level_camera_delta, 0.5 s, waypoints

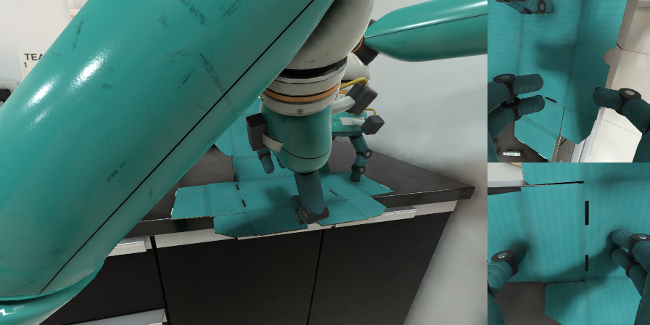R 182 164 363, -1 100 0, -98 -1 -20, 90, tips 0 -54 145, 12 52 147, -12 54 147. L 58 123 244, 11 83 55, 31 49 -81, 45, tips 0 32 130, 12 -31 130, -12 -30 130. Base. Head -3 20. Camera 182, 0 34 94, 100 0 0

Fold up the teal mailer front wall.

R499508499500500498484t500511500i500491501m500494501 L500549494501499501501t500499500i500500500m500500500 B500500500
